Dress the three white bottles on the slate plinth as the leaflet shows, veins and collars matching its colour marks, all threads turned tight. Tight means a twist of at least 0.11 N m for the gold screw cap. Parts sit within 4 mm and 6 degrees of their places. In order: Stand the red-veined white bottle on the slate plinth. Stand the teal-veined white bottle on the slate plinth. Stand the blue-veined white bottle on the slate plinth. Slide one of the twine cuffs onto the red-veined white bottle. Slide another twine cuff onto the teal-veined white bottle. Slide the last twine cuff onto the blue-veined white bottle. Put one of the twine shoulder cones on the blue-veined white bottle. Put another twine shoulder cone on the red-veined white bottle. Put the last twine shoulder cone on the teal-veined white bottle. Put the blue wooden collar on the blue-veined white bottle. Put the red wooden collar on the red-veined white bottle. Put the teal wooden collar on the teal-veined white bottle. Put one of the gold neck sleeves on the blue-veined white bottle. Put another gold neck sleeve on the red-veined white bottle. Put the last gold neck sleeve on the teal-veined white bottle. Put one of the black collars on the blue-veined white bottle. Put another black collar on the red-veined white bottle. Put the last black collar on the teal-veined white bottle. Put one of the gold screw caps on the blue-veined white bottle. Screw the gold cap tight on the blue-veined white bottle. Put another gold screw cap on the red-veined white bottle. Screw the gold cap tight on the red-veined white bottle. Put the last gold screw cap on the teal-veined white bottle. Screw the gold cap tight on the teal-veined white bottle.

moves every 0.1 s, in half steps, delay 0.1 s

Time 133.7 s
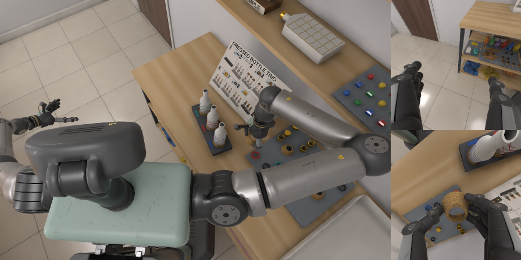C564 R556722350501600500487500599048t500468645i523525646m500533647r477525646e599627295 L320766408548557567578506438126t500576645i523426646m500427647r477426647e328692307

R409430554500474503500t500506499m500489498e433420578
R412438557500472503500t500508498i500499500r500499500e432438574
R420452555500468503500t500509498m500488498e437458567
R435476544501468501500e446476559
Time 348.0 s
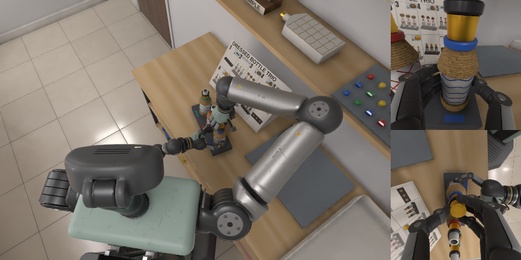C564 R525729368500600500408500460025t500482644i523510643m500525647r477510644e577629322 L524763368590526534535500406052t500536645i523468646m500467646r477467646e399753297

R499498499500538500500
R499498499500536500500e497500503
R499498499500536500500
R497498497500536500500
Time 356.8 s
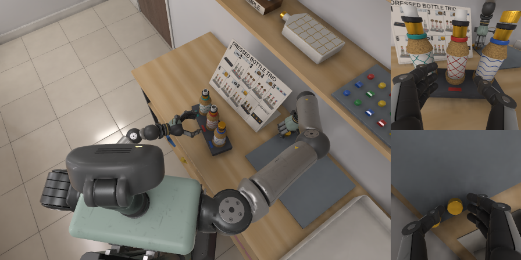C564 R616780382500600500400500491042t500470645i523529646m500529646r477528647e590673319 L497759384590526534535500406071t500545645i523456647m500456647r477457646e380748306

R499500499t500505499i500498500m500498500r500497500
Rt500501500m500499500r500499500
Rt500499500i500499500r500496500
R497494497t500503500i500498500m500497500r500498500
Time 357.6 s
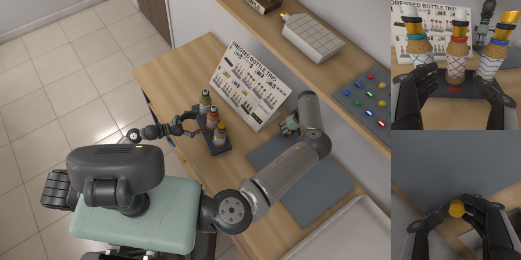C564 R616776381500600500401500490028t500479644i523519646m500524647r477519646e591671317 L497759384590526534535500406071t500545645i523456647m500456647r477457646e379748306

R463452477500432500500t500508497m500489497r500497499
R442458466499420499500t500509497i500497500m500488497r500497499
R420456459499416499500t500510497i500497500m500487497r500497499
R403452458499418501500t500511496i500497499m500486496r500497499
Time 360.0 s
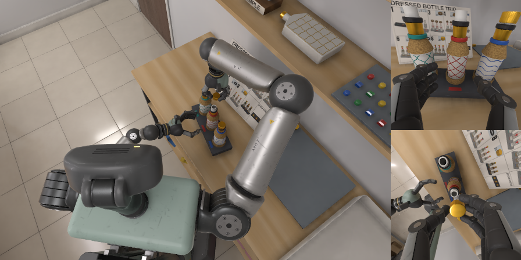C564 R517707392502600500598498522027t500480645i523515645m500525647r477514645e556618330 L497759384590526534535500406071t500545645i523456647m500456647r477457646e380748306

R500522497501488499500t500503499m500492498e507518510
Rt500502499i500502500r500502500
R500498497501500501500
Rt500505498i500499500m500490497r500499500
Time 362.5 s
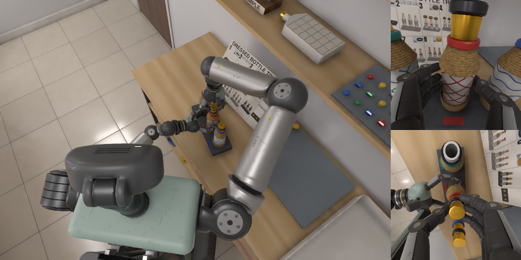C564 R516728391502600502594497535025t500480645i523516646m500523647r477516646e559628335 L516763391590526534535500406056t500539645i523465647m500465647r477465646e397748313

Rt500503499i500501500m500494498 Lt500482496i500505499m500506499r500507499
R499500499500524500500t500502499r500501500 Lt500480495i500508499m500508499r500509499
R499500499500566500500 Lt500477494i500512498m500512498r500513498
R501500499500592500500t500503499 Lm500513498r500514498
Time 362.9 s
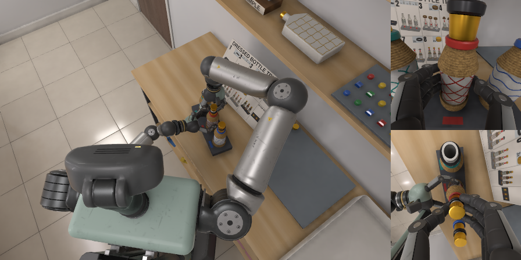C564 R515728391502600502596497528026t500479645i523516646m500522647r477516646e559629335 L516763391590526534535500406053t500536645i523467646m500466646r477466646e397748313

R501500499500602500500t500505499i500499500m500493498r500499500
R501500499500604500500t500508498i500498500m500492498r500498500e500516508 Lm500512498
R500500500500602500500r500497499 Lr500513498
R501500499500604500500e497506505
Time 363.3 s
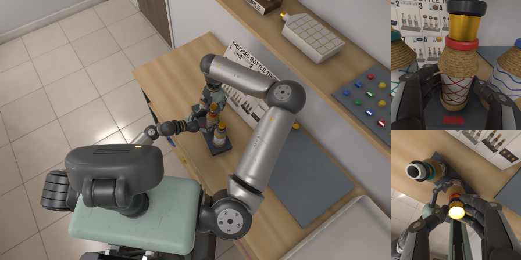C564 R516728391503600499590497457026t500479645i523516646m500522647r477516646e560633337 L516763391590526534535500406052t500536645i523468646m500467646r477467646e397748313

R501500499501602501500t500506498m500493498r500499499
R501500499501600501500t500505499i500501500e499500501
R501500499500604500500t500504499m500494498r500501500
R500500497500602500500t500503499i500502500e500508503
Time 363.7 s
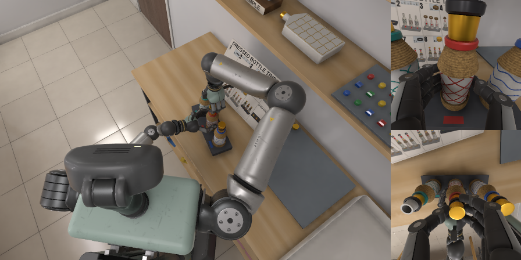C564 R516728391501600498533497406025t500480645i523515646m500523647r477516646e560634337 L516763391590526534535500407052t500536645i523468646m500467646r477467647e397748313

R500500497501602501500e501500499
R500500497501602501500r500499500
R499500496500604500500t500505499i500499500m500491498r500498500e506508500
R500500497500604500500t500506498e501500499
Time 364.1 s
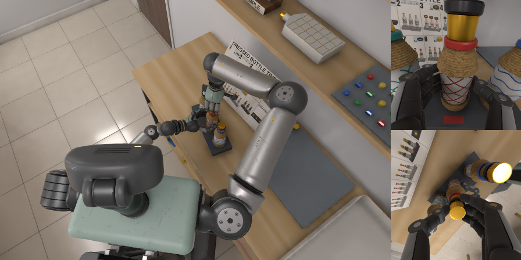C564 R517728391500600498458498409026t500480645i523517646m500523647r477517646e562635337 L516763391590526534536500407052t500536645i523467646m500466647r477467647e397748314

R499500496501602501500
R499500496501602501500m500492498e506504497
R499500496500602503500t500505499e501500499
R497498497501602501500t500504499
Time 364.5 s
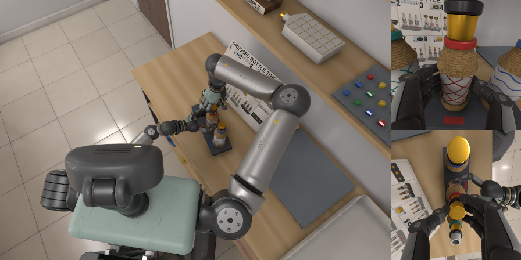C564 R517729391498600499406498465025t500480645i523516646m500523647r477516646e564636336 L516763391590526534535500406052t500536644i523467647m500466647r477466647e397748314

R497498497500604500500m500493499r500499500e504508502
R497500497499604501500t500504499i500501500e499500501
R496500498501602501500t500503499
R497500497501602501500r500500499e500500500
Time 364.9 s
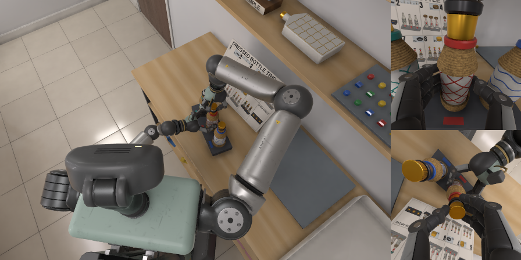C564 R516729390497600500409497542026t500480645i523516646m500523647r477516646e565636335 L516763391590526534535500406052t500536644i523467647m500466647r477466647e397748314

R499500499500602500500t500502499i500501500r500501500
R499500499500602500500m500494498e495508507
R496500498500604500500t500504499m500493498r500500501e493496504
R497500497500580500500t500502500m500497499r500499500
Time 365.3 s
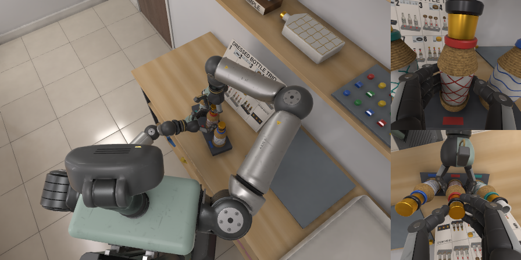C564 R516729390498600503463497593026t500479645i523517646m500522647r477517646e566637335 L516763391590526534535500406052t500536644i523467647m500466647r477466647e397748314

R497500497500540500500t500501500m500500501
Rt500499500m500501500r500500499
Ri500501500m500501500r500501500
Rt500498500i500502500m500501500r500502500
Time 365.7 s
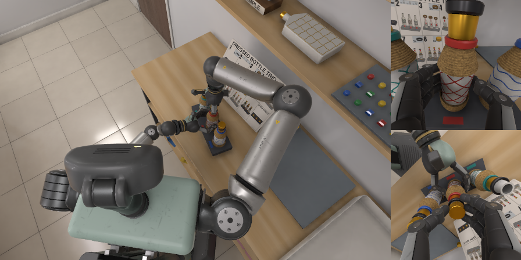C564 R516729390500600503500497600028t500478645i523517646m500524648r477516646e565637336 L516763391590526534535500406052t500536644i523467647m500466647r477466647e397748314

R500498497m500501500r500503500
Rt500495500i500506500m500505500r500506500
Rt500493500i500509500m500507499r500509500 L499498499
Rm500505499
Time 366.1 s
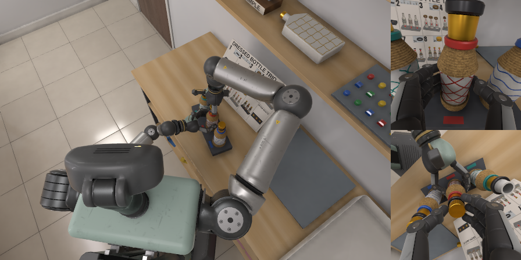C564 R516729390500600503500497600032t500476645i523519646m500526648r477519646e565637336 L516763391590526534535500406052t500536644i523467647m500466647r477466647e397748313

Rm500501499r500506500
Ri500503501m500498500
hold
R499498499
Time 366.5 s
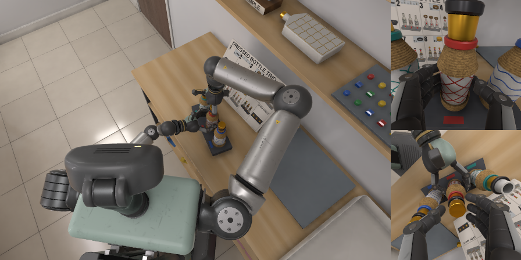C564 R516729390500600503500497600041t500470645i523528647m500529647r477528646e565637336 L516763391590526534535500407052t500536644i523467647m500466647r477466647e397748313

Rm500499500
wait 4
R497498497
hold
hold
hold
R499498499500456500500e490488501
R500498500499410499500
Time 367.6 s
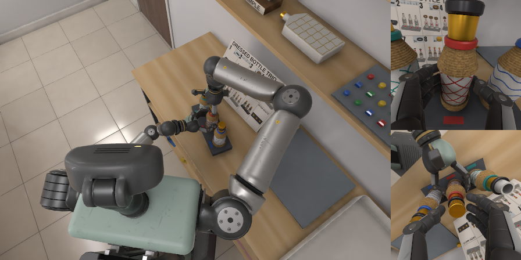C564 R516729390499600503495497600041t500470645i523528647m500528647r477528646e565637336 L516763391590526534535500406052t500536644i523467647m500466647r477466647e397748313

R500498500497396497500
R499498499497392497500e479480503
R499498499500394497500
R500498500500394497500e479478500
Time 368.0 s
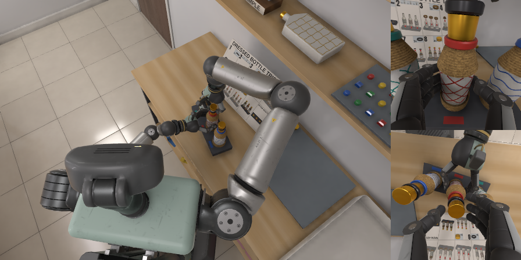C564 R516729390500600500426499567041t500470645i523528647m500528647r477528646e562632335 L516763391590526534535500406052t500536644i523467647m500466647r477466647e397748313

R499498499500392497500
R499496499499394499500e490496504
R500498497499394499500
R500500497500394500500e498506504
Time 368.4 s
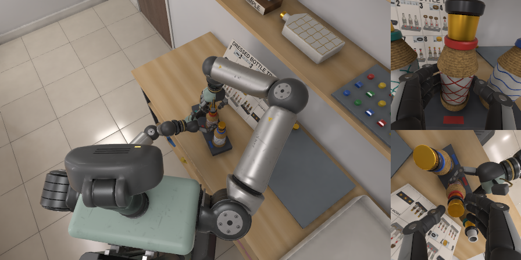C564 R516729391500600500400500493041t500470645i523528647m500528647r477528646e559628335 L516763391590526534535500406052t500536644i523467647m500466647r477466647e397748313

R499498499501394499500
R499498499501394499500e498504504
R497498497500394497500
R497500497499394499500e498506504
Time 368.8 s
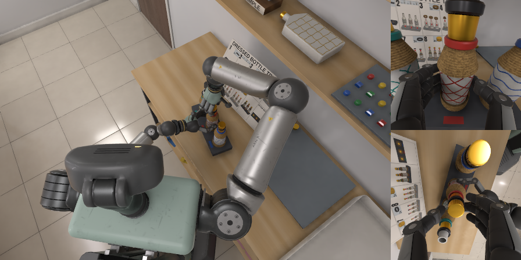C564 R516729391500600500437500423041t500470645i523528647m500528647r477528646e559628335 L516763391590526534535500406052t500536644i523467647m500466647r477466647e397748313

R499498499500396500500
R500498497500392500500e499502501
R500498497501392499500e497502503
R499498499501396499500e498504504
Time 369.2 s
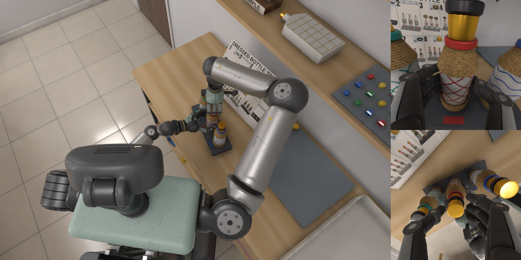C564 R516729391500600500511500401041t500470645i523528647m500528647r477528646e559628335 L516763391590526534535500406052t500536644i523467647m500466647r477466647e397748313

R499498499500392500500e496502504
R497498497499394499500e498506504
R497498497500394497500
R500498497501394499500e496498501
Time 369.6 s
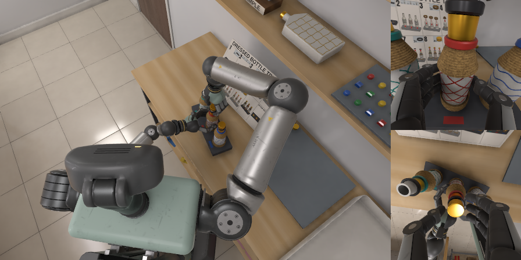C564 R516729391500600500579500439041t500470645i523528647m500528647r477528646e559629335 L516763391590526534535500406052t500536644i523467647m500466647r477466647e397748313

R500498497500394500500e501504501
R499498499500392500500
R499498499500392500500e498504504
R497498497501402499500 Lt500479495i500512497r500514496
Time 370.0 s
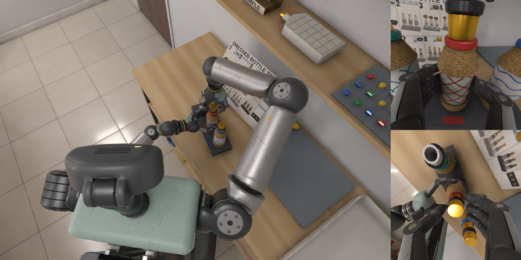C564 R516729391500600500599500516041t500470645i523528647m500528647r477528646e559628335 L516763391590526534535500406052t500536644i523467647m500466647r477466647e397748313

R500498497501440499500
R500498497500476500500
hold
hold
